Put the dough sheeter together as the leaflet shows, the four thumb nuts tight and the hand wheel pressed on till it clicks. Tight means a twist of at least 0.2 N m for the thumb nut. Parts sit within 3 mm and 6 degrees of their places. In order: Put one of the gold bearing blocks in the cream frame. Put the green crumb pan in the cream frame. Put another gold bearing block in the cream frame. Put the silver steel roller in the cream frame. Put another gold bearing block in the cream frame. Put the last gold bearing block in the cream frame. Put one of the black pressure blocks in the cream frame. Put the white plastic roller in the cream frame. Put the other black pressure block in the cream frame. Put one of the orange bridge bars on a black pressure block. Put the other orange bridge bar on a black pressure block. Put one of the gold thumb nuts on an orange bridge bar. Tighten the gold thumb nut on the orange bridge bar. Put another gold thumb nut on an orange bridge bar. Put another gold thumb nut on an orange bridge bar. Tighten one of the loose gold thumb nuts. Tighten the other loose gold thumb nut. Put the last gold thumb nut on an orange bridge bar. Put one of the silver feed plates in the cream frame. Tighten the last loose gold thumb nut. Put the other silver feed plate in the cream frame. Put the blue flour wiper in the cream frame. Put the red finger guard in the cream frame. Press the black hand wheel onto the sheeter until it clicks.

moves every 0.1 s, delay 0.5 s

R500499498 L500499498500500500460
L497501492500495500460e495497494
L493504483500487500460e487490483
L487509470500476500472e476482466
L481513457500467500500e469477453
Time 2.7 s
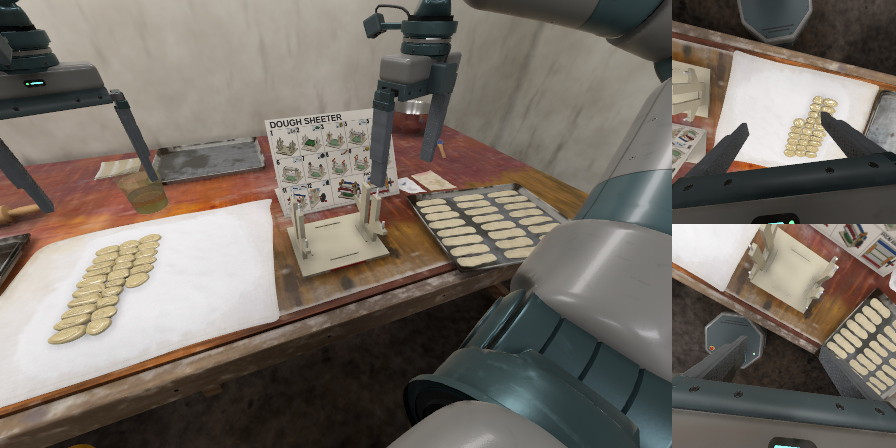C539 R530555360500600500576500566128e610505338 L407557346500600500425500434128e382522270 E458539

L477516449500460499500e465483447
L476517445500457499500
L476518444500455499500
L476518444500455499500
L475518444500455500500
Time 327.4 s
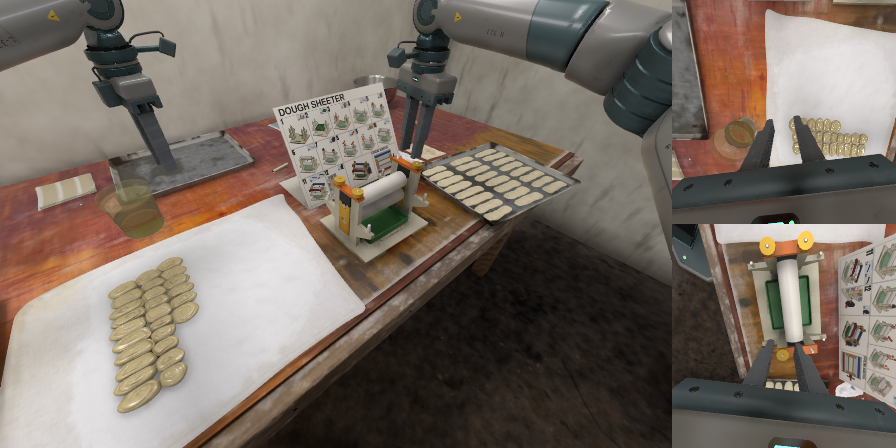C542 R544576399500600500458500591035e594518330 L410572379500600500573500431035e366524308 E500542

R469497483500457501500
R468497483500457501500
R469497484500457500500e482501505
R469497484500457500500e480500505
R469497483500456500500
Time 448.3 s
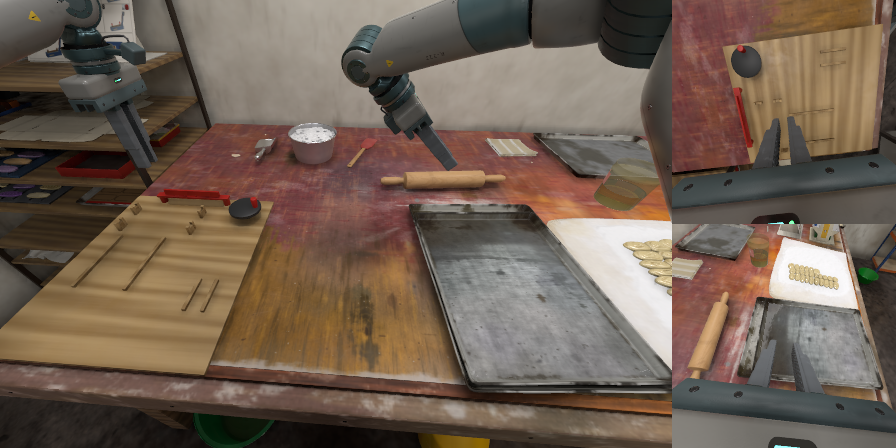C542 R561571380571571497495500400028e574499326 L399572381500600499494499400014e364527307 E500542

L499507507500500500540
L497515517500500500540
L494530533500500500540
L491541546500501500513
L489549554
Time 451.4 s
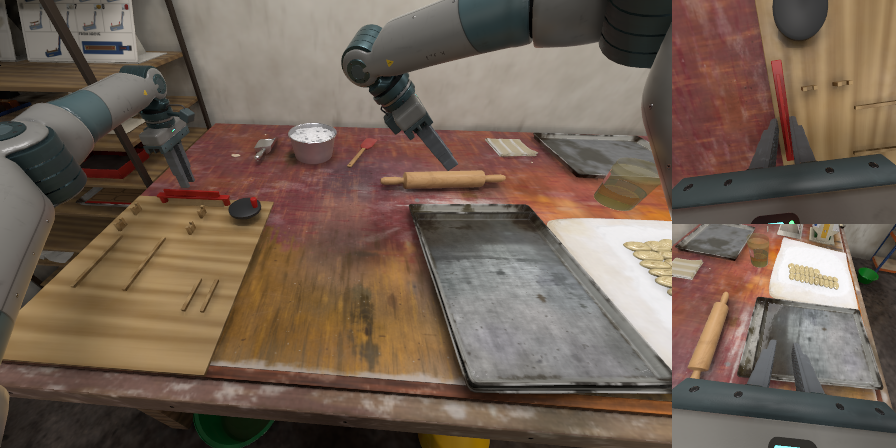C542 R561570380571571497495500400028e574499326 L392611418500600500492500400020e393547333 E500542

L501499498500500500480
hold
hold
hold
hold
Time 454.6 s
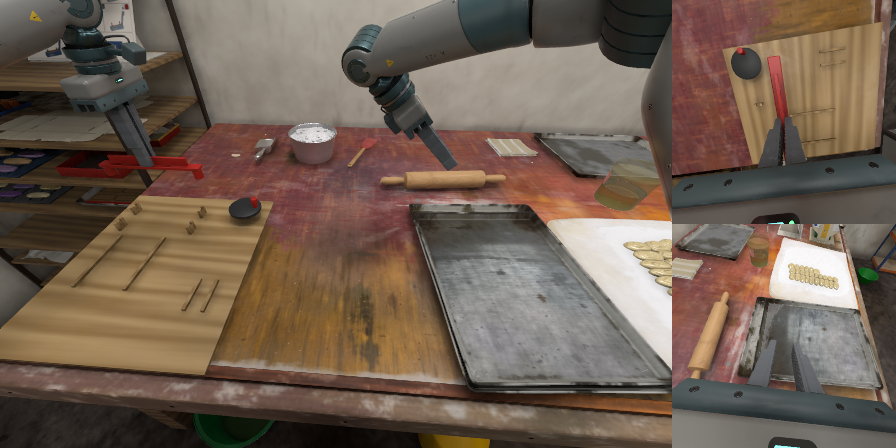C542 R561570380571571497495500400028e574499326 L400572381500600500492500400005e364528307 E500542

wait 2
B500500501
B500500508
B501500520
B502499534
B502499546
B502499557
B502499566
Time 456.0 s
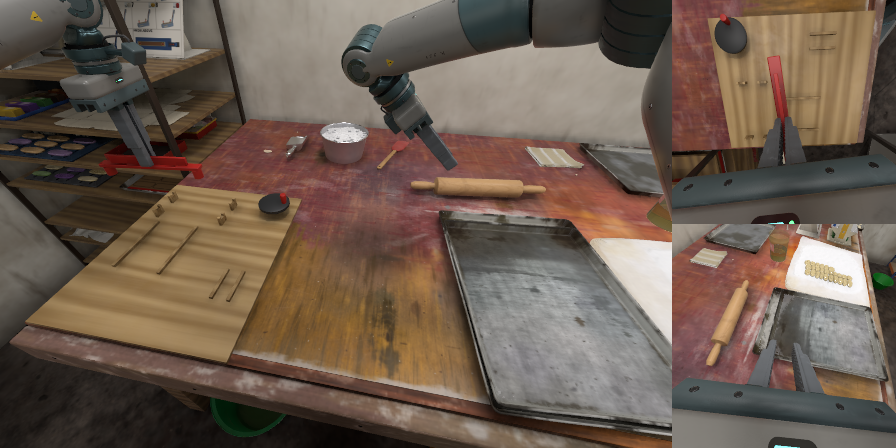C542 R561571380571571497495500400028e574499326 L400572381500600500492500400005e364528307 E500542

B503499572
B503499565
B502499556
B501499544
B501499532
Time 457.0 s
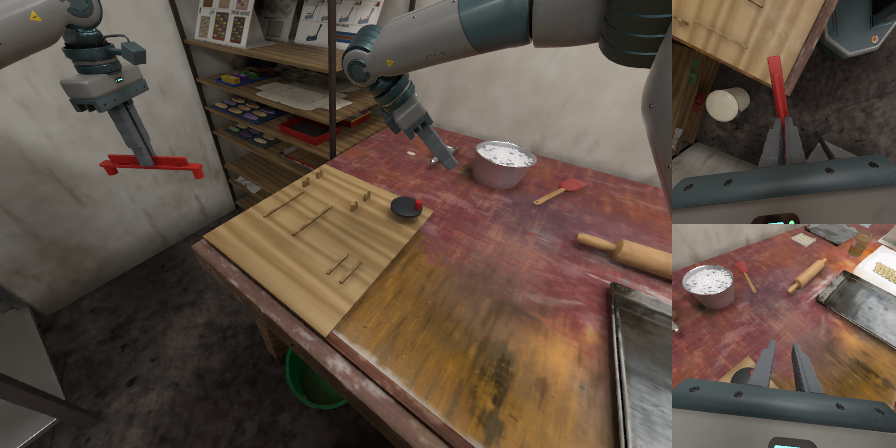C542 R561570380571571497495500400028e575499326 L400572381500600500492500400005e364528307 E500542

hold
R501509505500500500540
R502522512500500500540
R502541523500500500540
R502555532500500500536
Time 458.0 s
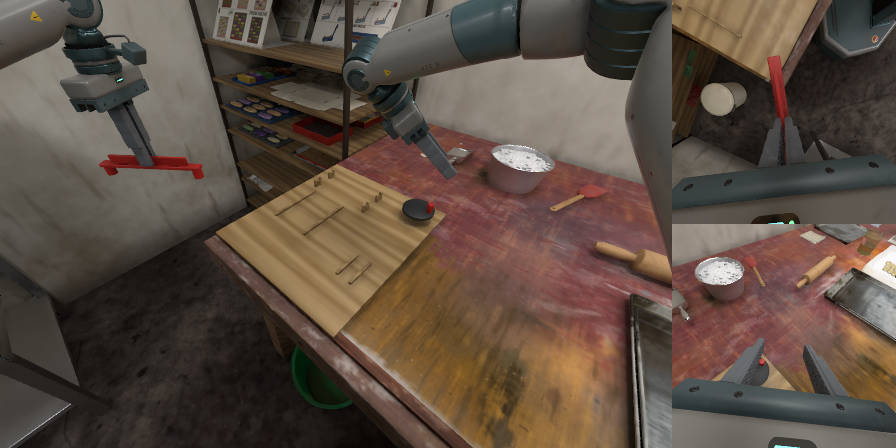C542 R561576383571571497495500400082e573504329 L400572381500600500492500400005e364528308 E500542

hold
R501503502
hold
hold
hold
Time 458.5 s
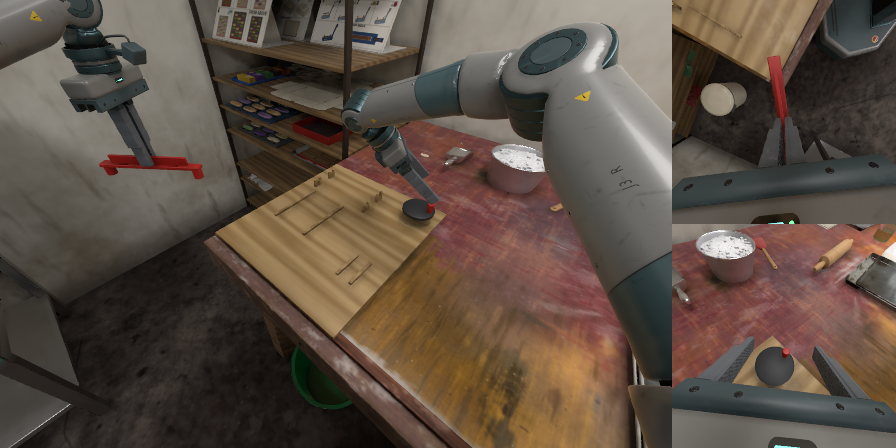C542 R562600397571570496495499400104e565524337 L400572381500600500492500400005e364528307 E500542

hold
R501498498
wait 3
R501499499
hold
hold
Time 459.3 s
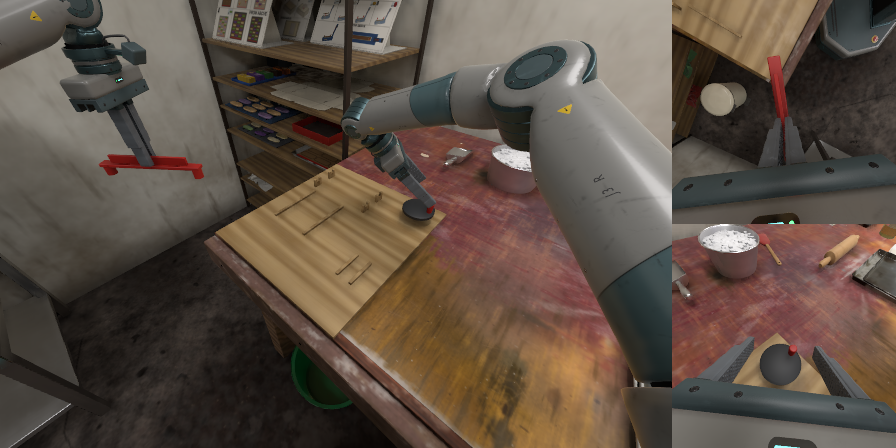C542 R562604400571571497496500400104e564526338 L400572381500600500492500400005e364528307 E500542

R501508499
R501517499501499500500
R501527499
R501531499
R501533499
R500532499e493522504
R500527498e492519504
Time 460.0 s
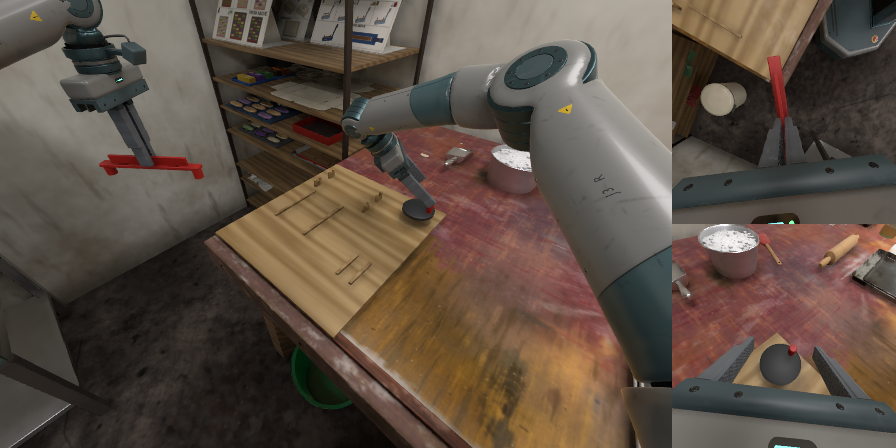C542 R562605400571571497496500400104e564526339 L400572381500600500492500400005e364528308 E500542

R500520498500500501500
hold
hold
R502501499
R501500499500500500460
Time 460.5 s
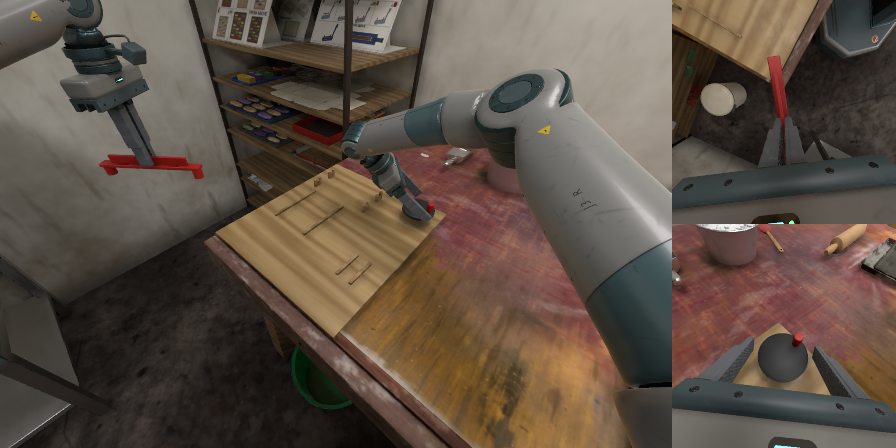C542 R562618400571570498497500400104e564534340 L400572381500600500492500400005e364528307 E500542

R501500499500500500460
R501499499500500500460
R501499499500500500490
R501499499500500500490
R501499499500500500490
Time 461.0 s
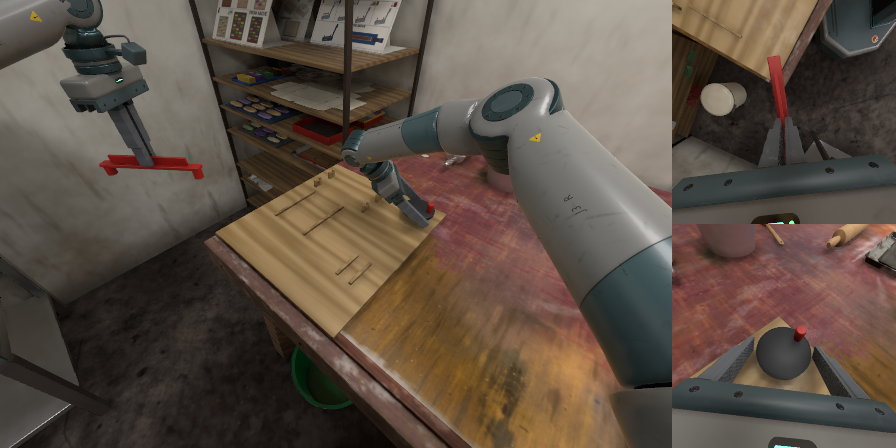C542 R562622400570571498496500400104e563537341 L400572381500600500492500400005e364528307 E500542

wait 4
R501491499
R501481499
R501463499
R502448498
R505439496
R508439494500499503500
R510453492497495513500
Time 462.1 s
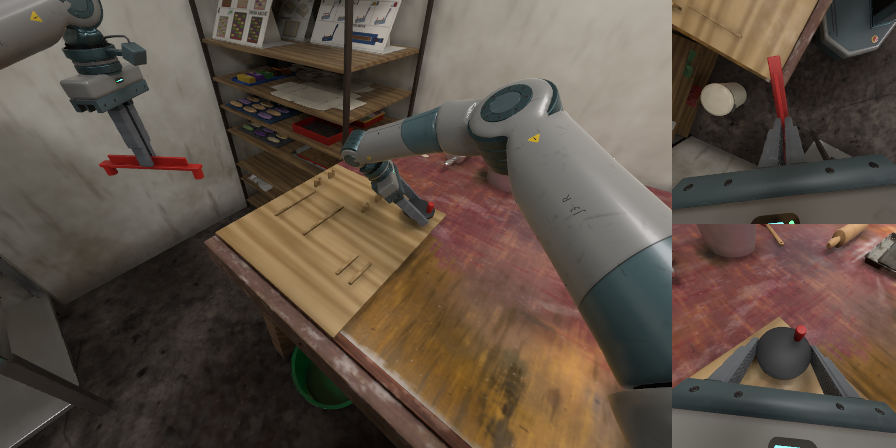C542 R562621400571571497496500400089e563537341 L400572381500600500492500400005e364528307 E500542

R510468490494491525500
R512479488493486535500
R514482486493484540500e589486471
R515481485495482541500
R515480484497481541500
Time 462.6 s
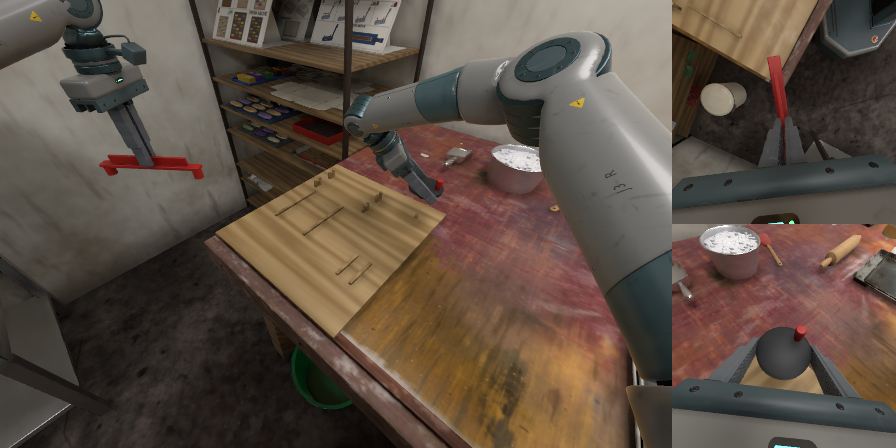C542 R563600399569572498498500400089e566524338 L400572381500600500492500400005e364528307 E500542

R515479484499481541500
R516478484501481541500
R516477485503481541500
R517476484505481541500
R517474484508481541500
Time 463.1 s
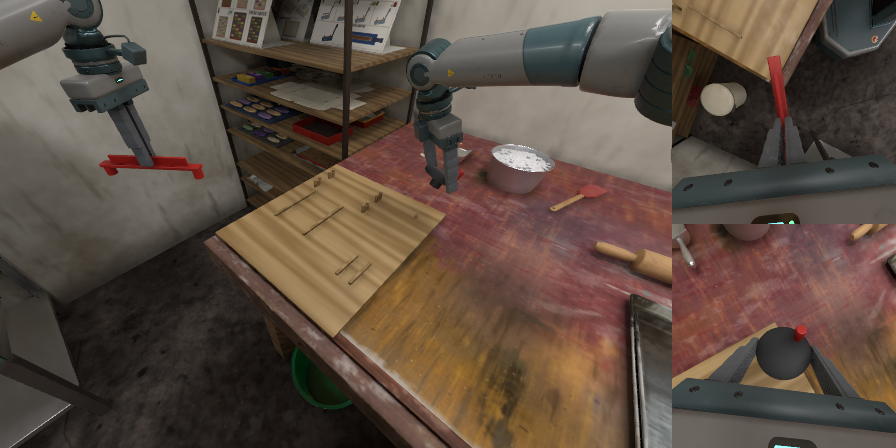C542 R567591394528596502520496402089e597514327 L400572381500600500492500400005e364528308 E500542

R517473484510482540500e547540465
R517471484511483540500e539540467
R517471485512485539500e531539472
R517472486513487536500e525537476 L500499499
R515475488512490531500e518531481
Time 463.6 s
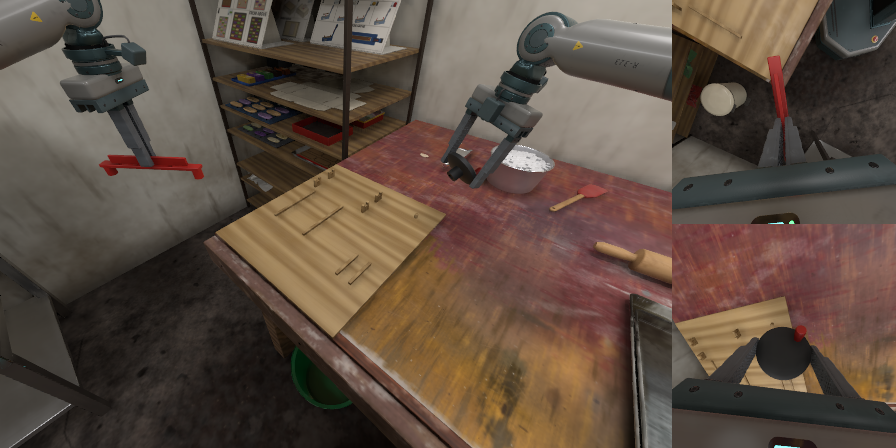C542 R573582388471595505543518411089e629524310 L400572381500600500492500400005e363528308 E500542

R511482491509494521500
hold
hold
hold
hold
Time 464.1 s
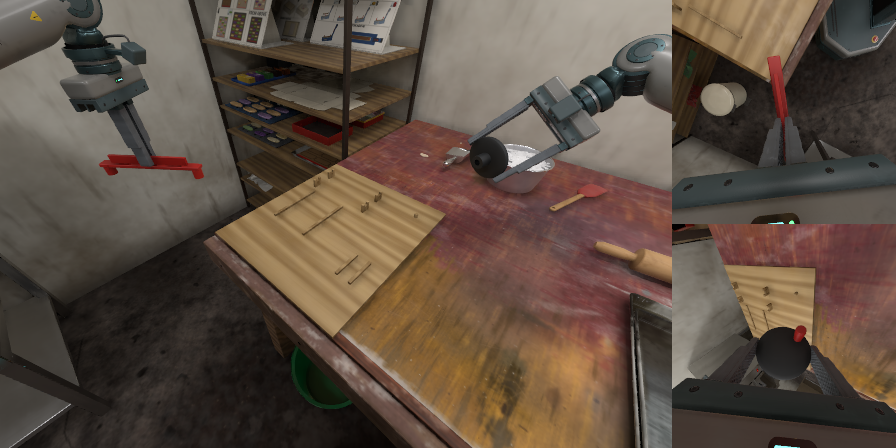C542 R580571382425565506542555428089e646540296 L400572381500600500492500400005e363528308 E500542

hold
hold
R499499499
R498499499
R497499499
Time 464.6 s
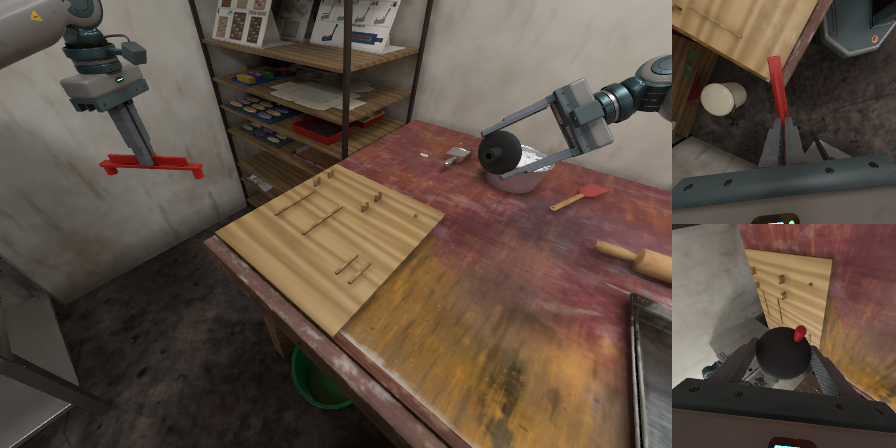C542 R582568381416554507536565433089e649545292 L400572381500600500492500400005e364528308 E500542

hold
hold
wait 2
B496497495
B490493484
B481488472
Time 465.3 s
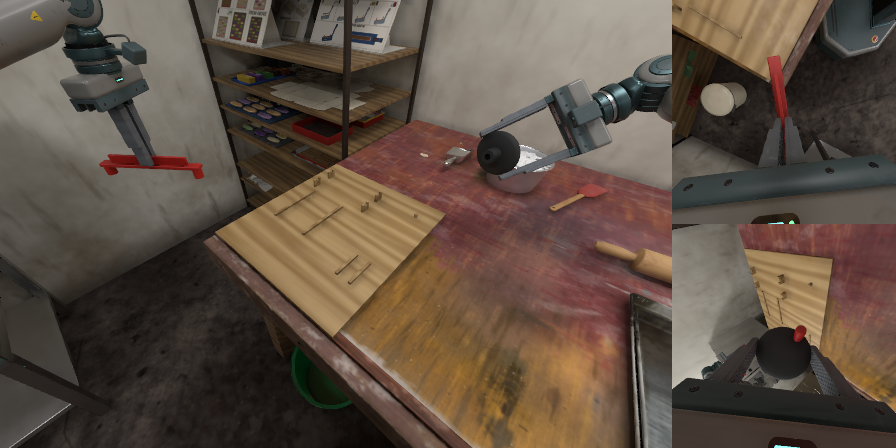C542 R582568381416554507536565433089e649545292 L400572381500600500492500400005e364528308 E500542

B474483460
B466479450
B460476440
B455473432
B451470426
B447469422
B445468419
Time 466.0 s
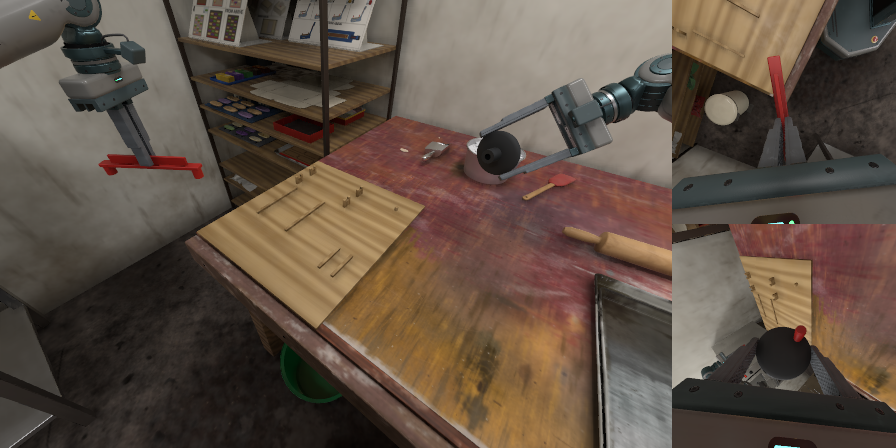C542 R582568380416554507536564433089e650545291 L400572381500600500492500400005e364528307 E500542

B445468417
B446468419
B448470422
B451471427
B455474433
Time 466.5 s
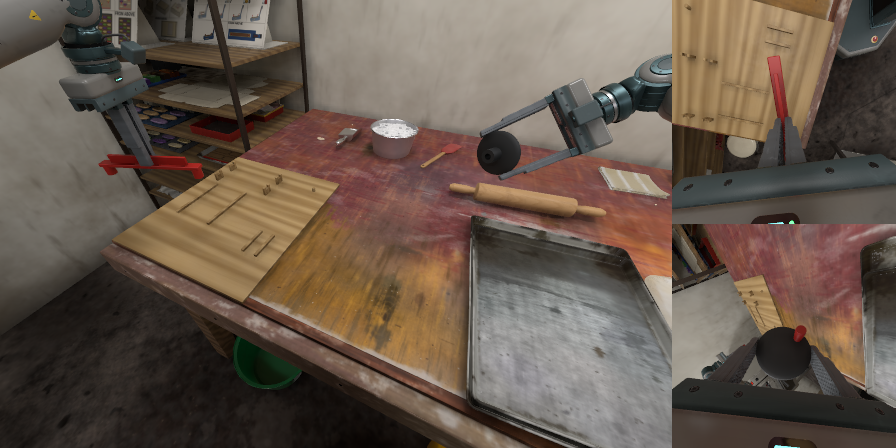C542 R582568380416554507536565433089e649545291 L400572381500600500492500400005e363528307 E500542

B461476441
B468480450
B475484461
B483489473
B491494486
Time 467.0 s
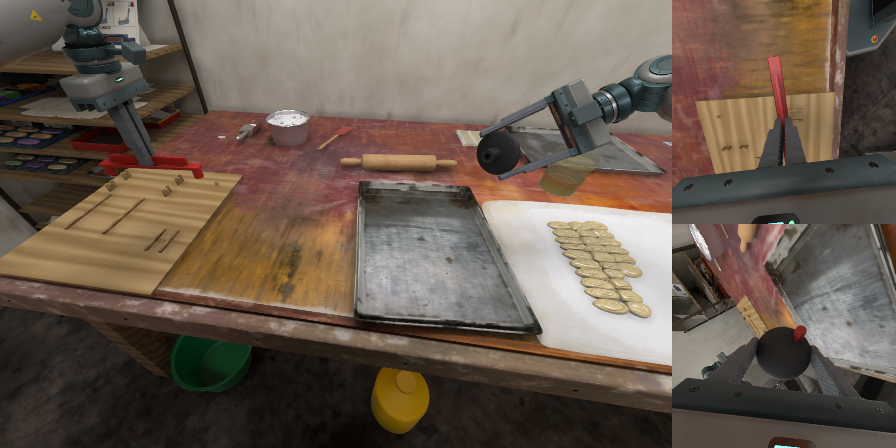C542 R582568381416554507536565433089e649545292 L400572381500600500492500400005e363528308 E500542

B498497495
B502495498
R499499499500499500500 B505489496
B508482494
B510476491
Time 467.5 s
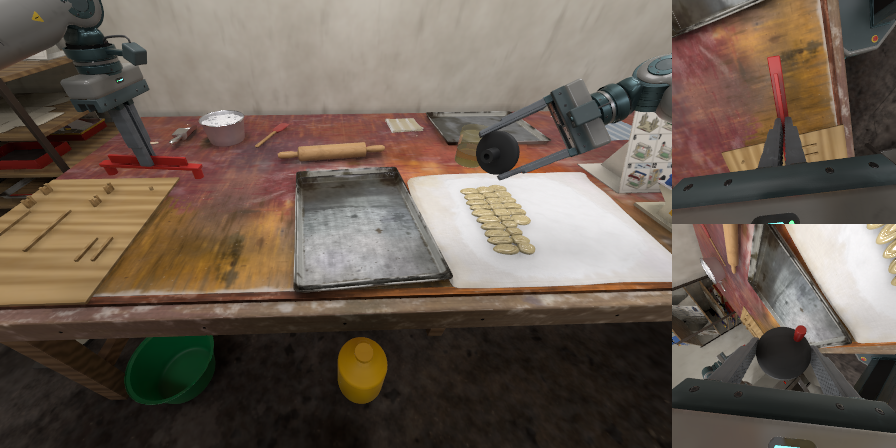C542 R581568381416554507536565433089e648545293 L400572382499600500492500400005e363528309 E500542

B512470489
B515464487
B517459485
B519455482
B521450480
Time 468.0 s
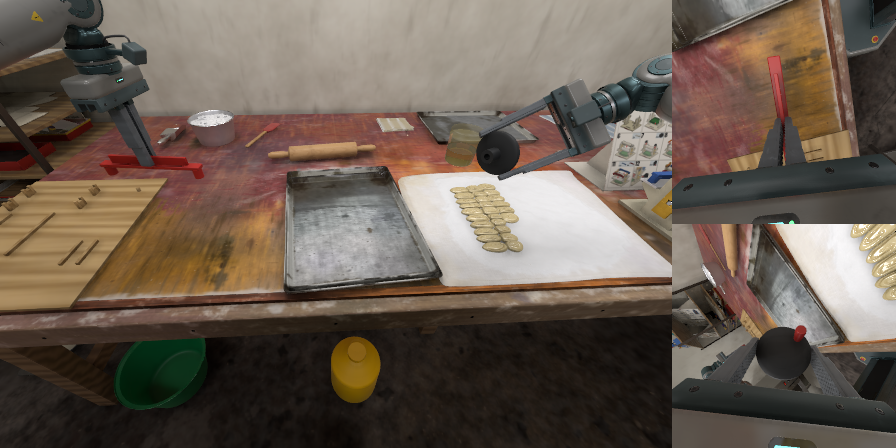C542 R582568381416554507537565433089e650545293 L400572382500600500492500400005e365528308 E500542

B523445479
B524441478
B525438476
B526435474
B527432474
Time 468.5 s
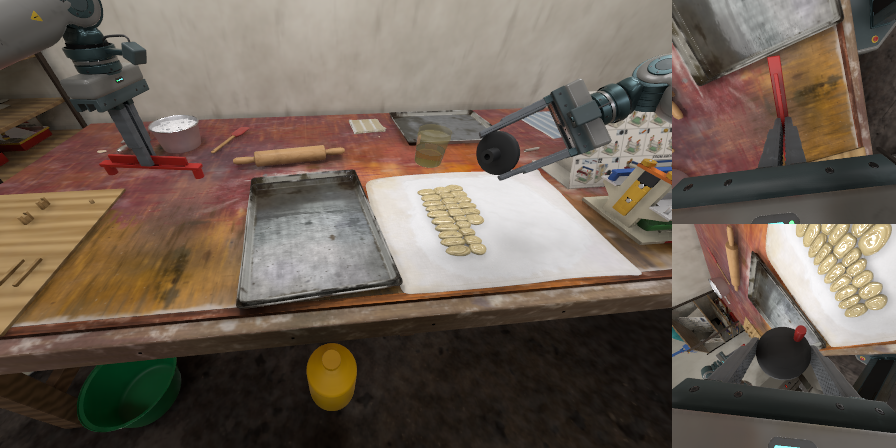C542 R582568381416554506537565433089e649545293 L400572382500600500492500400005e364528308 E500542

B528431474
B529429473
B529429472
B529428472
B528429472
